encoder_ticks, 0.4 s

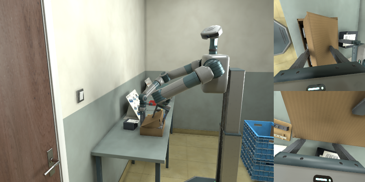R joints 71 22 -110 69 81 -58 53, 658 -161 49, 1 0 -100, 0 100 0, 120. L joints 62 3 -104 101 38 -87 15, 498 -99 121, 37 0 -93, 93 0 37, 92. Torso joints 939. Base. Camera 299 1650 775, 22 -95 -21, -98 -22 -1
2852,2294,800,2828,2969,1383,2651,120,2754,2082,869,3192,2480,1053,2222,92,939,0,0,2048

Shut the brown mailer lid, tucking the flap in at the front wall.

2851,2293,800,2827,2970,1382,2648,120,2762,2087,893,3165,2555,1080,2178,89,939,0,0,2048
